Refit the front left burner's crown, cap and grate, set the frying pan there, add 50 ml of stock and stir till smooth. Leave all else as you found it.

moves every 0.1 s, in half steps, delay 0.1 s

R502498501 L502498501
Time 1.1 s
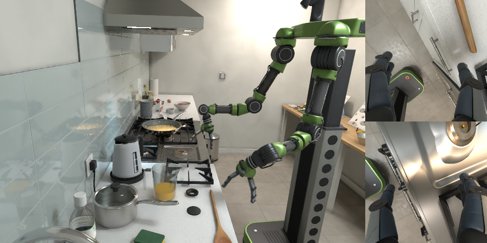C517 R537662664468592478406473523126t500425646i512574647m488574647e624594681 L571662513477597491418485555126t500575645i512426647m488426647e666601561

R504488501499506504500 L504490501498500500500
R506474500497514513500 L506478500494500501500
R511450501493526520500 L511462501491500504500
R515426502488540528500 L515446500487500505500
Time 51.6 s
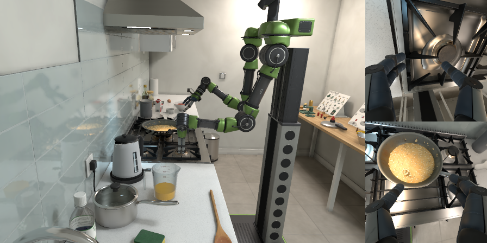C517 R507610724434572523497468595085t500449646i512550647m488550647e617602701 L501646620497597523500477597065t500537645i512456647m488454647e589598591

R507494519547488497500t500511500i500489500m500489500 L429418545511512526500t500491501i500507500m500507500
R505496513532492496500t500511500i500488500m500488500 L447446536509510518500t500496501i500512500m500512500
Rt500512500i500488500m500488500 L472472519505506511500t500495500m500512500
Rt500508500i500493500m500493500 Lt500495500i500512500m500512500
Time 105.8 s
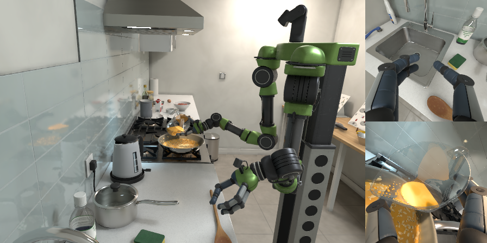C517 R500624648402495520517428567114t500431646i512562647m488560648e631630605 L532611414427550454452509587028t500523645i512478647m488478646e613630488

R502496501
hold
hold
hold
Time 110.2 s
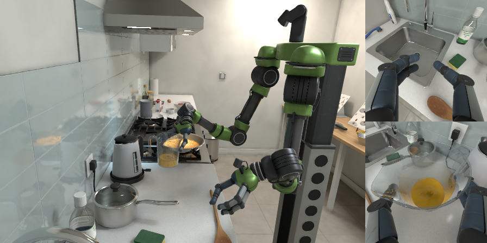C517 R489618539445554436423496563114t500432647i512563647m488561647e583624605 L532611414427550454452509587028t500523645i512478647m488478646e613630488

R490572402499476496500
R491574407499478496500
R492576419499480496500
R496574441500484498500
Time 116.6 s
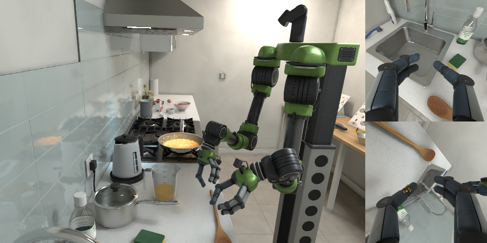C517 R532633482503559420568439458033t500474645i512524647m488524646e592623583 L532611414427550454452509587028t500523645i512478647m488478646e613630488

R530544455551450539500
R527548458552450536500
R525548461554450534500
R524546463555450530500
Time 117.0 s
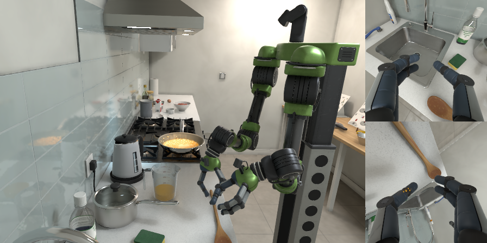C517 R536641475508580441589467468034t500474646i512525647m488524646e591618573 L532611414427550454452509587028t500523645i512478647m488478646e613630488

R524544465558452525500
R523542467561454520500
R521540468562456517500
R518534473555460513500
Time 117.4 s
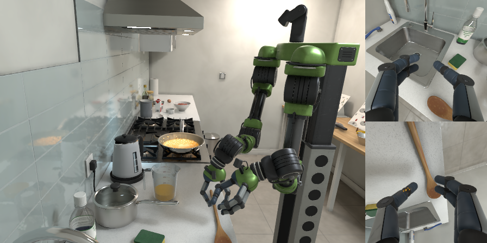C517 R539649469508596473598488486034t500474646i512525647m488524646e591610560 L532611414427550454452509587028t500523645i512478647m488478646e613630488

R516524480546468509500
R510514489530480505500
R507506496
R504502501506496500500
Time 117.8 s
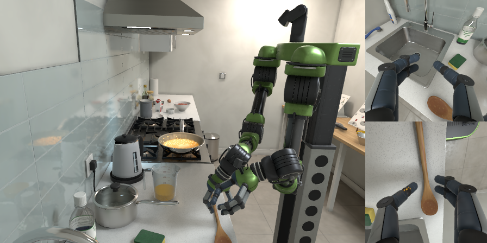C517 R541654466506600498600494501034t500474646i512525647m488524646e590599548 L532611413427550454452509587028t500523645i512478647m488478646e613630488

hold
R502498501
hold
hold
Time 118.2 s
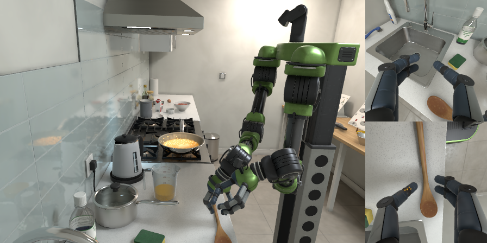C517 R542654467506600500600494502034t500474646i512525647m488524646e590598547 L532611414427550454452509587028t500523645i512478647m488478646e613630488

hold
R502510501t500502500i500498500m500499500
R502524500t500506498i500496499m500497499
R502540500t500502500i500499500m500499500
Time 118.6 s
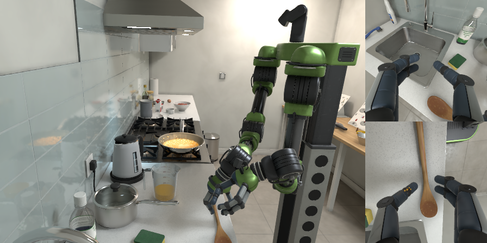C517 R542655466506600500600494502033t500475646i512524647m488524646e590598547 L532611414427550454452509587028t500523645i512478647m488478646e613630488

R504548499t500504499i500497499m500497499
R504548499t500498501i500500501m500500501
R504540501
R502530501
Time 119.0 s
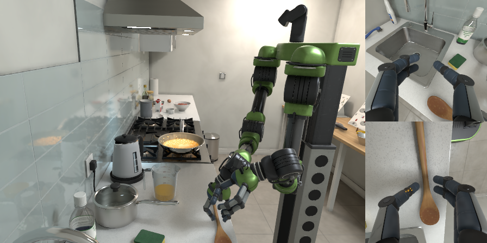C517 R542663466506600500600494502028t500477645i512522646m488522646e589596546 L532611414427550454452509587028t500523645i512478647m488478646e613630488

R503522503
R501512504
R501506504
hold
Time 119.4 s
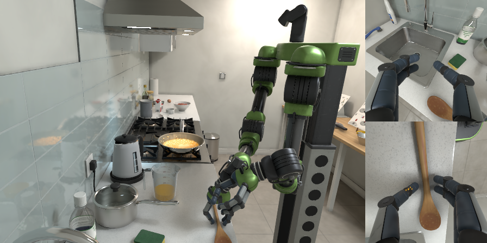C517 R542666466506600500600494502030t500477645i512523647m488523647e589596545 L532611414427550454452509587028t500523645i512478647m488478646e613630488

hold
R503504503t500503501i500495500m500495500
R503504503500500500500t500504501i500494500
Ri500494500m500494500
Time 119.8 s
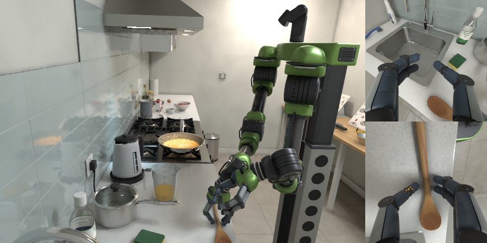C517 R541666466505600500600495502027t500478645i512521647m488521647e589596545 L532611414427550454452509587028t500523645i512478647m488478646e613630488

Rt500505500i500494500m500494500
Rt500506500i500494500m500494500
Rt500506500i500493500m500494500
Rt500506500i500493500m500494500
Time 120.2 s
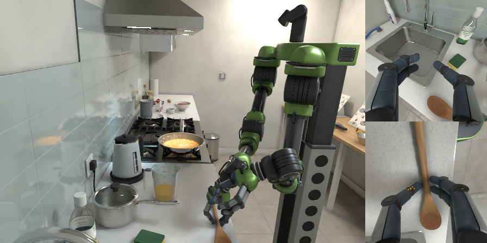C517 R541666465505600500600495502014t500483646i512513647m488514647e589596545 L532611414427550454452509587028t500523645i512478647m488478646e613630488

Rt500506500i500493500m500494500
Rt500506498i500495498m500496498
Rt500513493i500490494m500491495
Rt500521489i500484491m500485492
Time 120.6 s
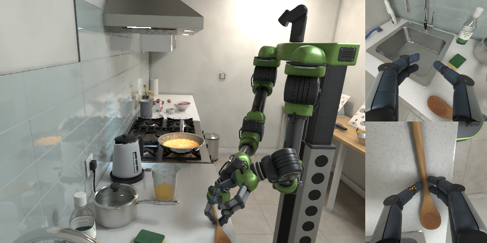C517 R541666466505600500600495502010t500484646i512511647m488512647e589596545 L532611414427550454452509587028t500523645i512478647m488478646e613630488

Rt500521489i500483491m500484492
Rt500519491i500483492
hold
hold
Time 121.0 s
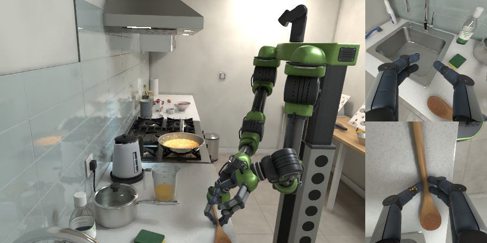C517 R541666466505600500600495502008t500486644i512511647m488511646e589596545 L532611414427550454452509587028t500523645i512478647m488478646e613630488

R503498503
R503496503
R503488503
R503480503
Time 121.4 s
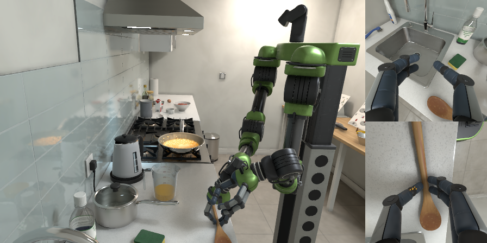C517 R542666466506600500600494502008t500486644i512511647m488511646e589596545 L532611414427550454452509587028t500523645i512478647m488478646e613630488

R503468503
R503460503
R503460503
R502466501
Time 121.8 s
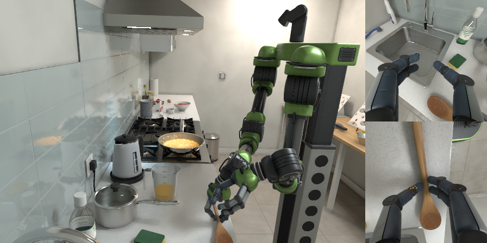C517 R542661466505600500600495502008t500486644i512511647m488511646e590597546 L532611414427550454452509587028t500523645i512478647m488478646e613630488

R502478501
R502486501
hold
hold
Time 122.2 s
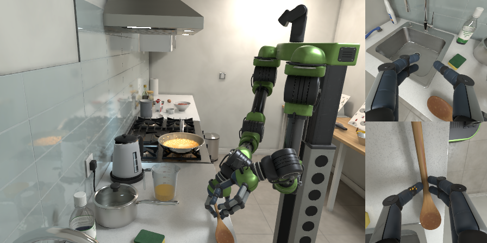C517 R542658466506600500600494502008t500486644i512511647m488511646e590597546 L532611414427550454452509587028t500523645i512478647m488478646e613630488

hold
hold
R499484519
R495470538
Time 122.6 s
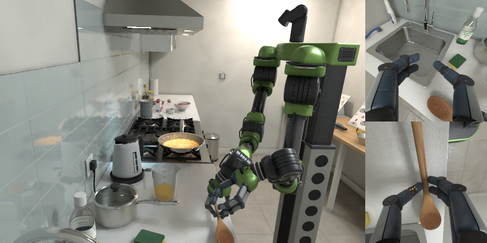C517 R542657466506600500600494502008t500486644i512511647m488511646e590597546 L532611414427550454452509587028t500523645i512478647m488478646e613630488

R489452563
R485438582
R482428593
R481426598
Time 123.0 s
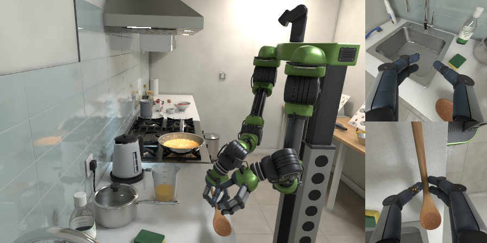C517 R539649477505600499600495502008t500486644i512511647m488511646e590606555 L532611414427550454452509587028t500523645i512478647m488478646e613630488

R481424598
R481424598
R481424598
R481424598
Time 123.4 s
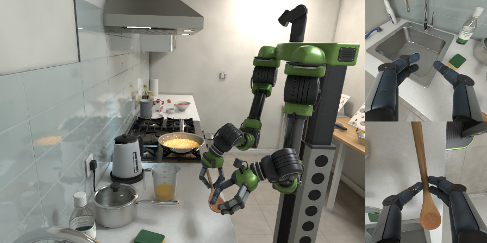C517 R536637492505600499600495502008t500486644i512511647m488511646e590612563 L532611414427550454452509587028t500523645i512478647m488478646e613630488

R481424598
R481424598
R481424598500500500500
R480426600496504501500
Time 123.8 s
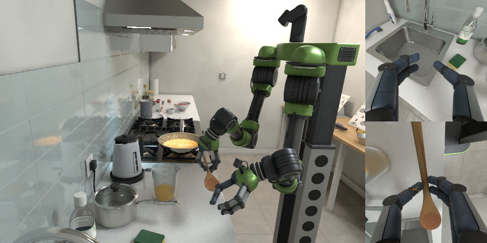C517 R532625508505600499600495502008t500486644i512511647m488511646e588615569 L532611414427550454452509587028t500523645i512478647m488478646e613630488

R478434600484516500500
R475448599471530499500
R476464593456544499500t500518492i500482491m500483492
R476480586448552499500
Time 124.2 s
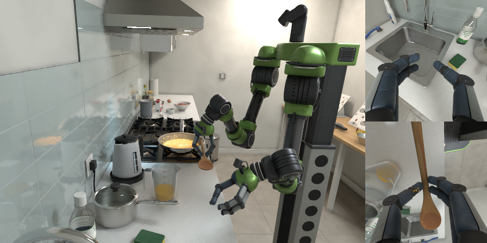C517 R528616521505599488600494493008t500486644i512511647m488511646e586617574 L532611414427550454452509587028t500523645i512478647m488478646e613630488

R477488580444558498500
R476492578443560496500
R476492578444562491500
R476494578446562489500
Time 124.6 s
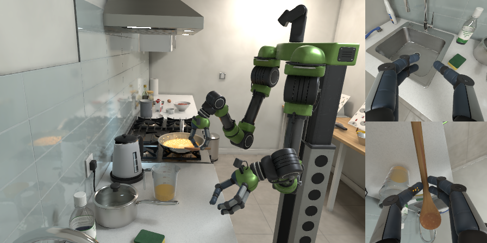C517 R523614535497589454591484461008t500486644i512511647m488511646e588624590 L532611414427550454452509587028t500523645i512478647m488478646e613630488

R476494578447562486500
R476494578447562486500
R478494578447562486500
R479494580447562484500
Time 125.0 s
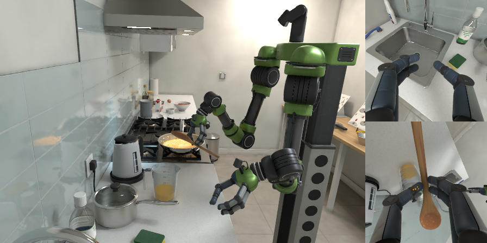C517 R519613545485575435574465442008t500486644i512511647m488511646e592627599 L532611414427550454452509587028t500523645i512478647m488478646e613630488

R478494578448562482500
R479494573450560482500
R484496553464544486500
hold
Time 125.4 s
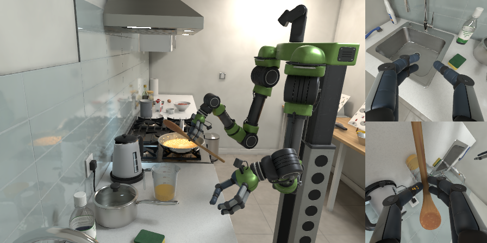C517 R515612557467557424548441435008t500486644i512511647m488511646e600629607 L532611414427550454452509587028t500523645i512478647m488478646e613630488

hold
R501498504
hold
hold
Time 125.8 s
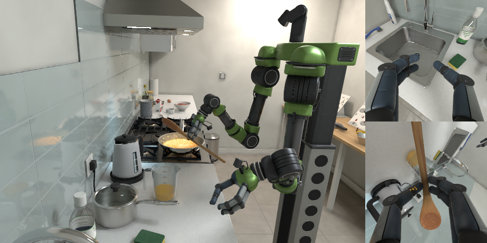C517 R514612559463553424542436435008t500486644i512511647m488511646e602630609 L532611414427550454452509587028t500523645i512478647m488478646e613630488

R496498524484518494500
R487496549468538487500
R482494566454554483500
R479494573448560480500
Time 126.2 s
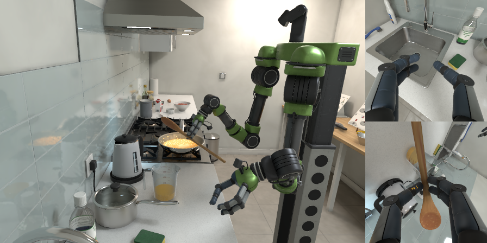C517 R512611564454545424528426439008t500486644i512511647m488511646e605631610 L532611414427550454452509587028t500523645i512478647m488478646e613630488

R480494575445560479500
R478494576445560479500
R477494574445560477500
R475492574445558477500
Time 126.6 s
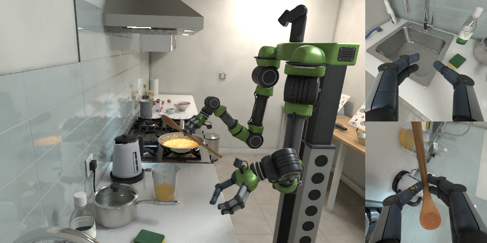C517 R508610575436531430504410457008t500486644i512511647m488511646e610631612 L532611414427550454452509587028t500523645i512478647m488478646e613630488

R475492574445558477500
R476492576445558477500
R475492574443556477500t500517493
R475492574442556475500
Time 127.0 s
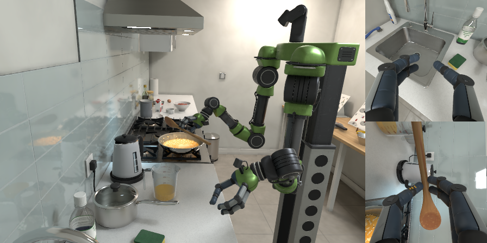C517 R503609587419522446481402489008t500486644i512511647m488511646e614631613 L532611414427550454452509587028t500523645i512478647m488478646e613630488

R474492577440554476500
R474492577440554476500
R472490577440552476500
R472490579440552476500
